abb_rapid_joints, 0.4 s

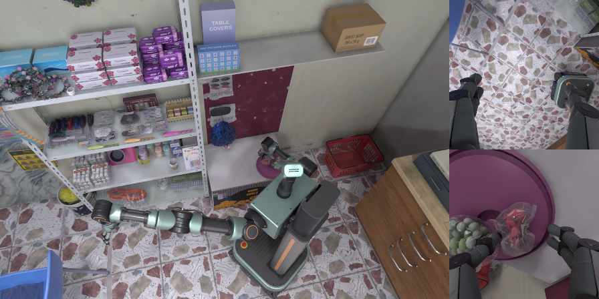R joints 3 29 90 19 -92 -9, 440 -444 434, 3 -17 -99, 99 15 0, 75, tips 0 -48 145, 12 45 147, -12 45 147. L joints -49 139 13 153 -108 47, 479 658 975, 0 0 -100, 0 -100 0, 126, tips 0 75 145, 12 -74 147, -12 -74 147. Torso joints 403. Camera -185 638 2286, 40 -40 -82, -71 -70 0
T_ROB_R: MoveAbsJ [3.2,28.6,90.2,19.1,-91.6,-9.1], vmax, fine, tool0;
T_ROB_R: g_MoveTo 75.3;
T_ROB_R: Set_thumb [0.0,-47.8,145.4];
T_ROB_R: Set_index [11.5,44.6,146.5];
T_ROB_R: Set_middle [-11.5,44.7,146.5];
T_ROB_L: MoveAbsJ [-48.9,138.7,13.2,152.8,-107.9,47.3], vmax, fine, tool0;
T_ROB_L: g_MoveTo 126.1;
T_ROB_L: Set_thumb [0.0,75.1,145.4];
T_ROB_L: Set_index [11.5,-74.1,146.5];
T_ROB_L: Set_middle [-11.5,-74.1,146.5];
Set_torso [403.2];

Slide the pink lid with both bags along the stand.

T_ROB_R: MoveAbsJ [-0.9,41.6,97.5,33.5,-95.1,6.9], vmax, fine, tool0;
T_ROB_R: g_MoveTo 80.1;
T_ROB_R: Set_thumb [0.0,-49.9,145.4];
T_ROB_R: Set_index [11.5,47.6,146.4];
T_ROB_R: Set_middle [-11.5,47.6,146.4];
T_ROB_L: MoveAbsJ [-48.5,138.6,13.6,152.6,-107.7,47.4], vmax, fine, tool0;
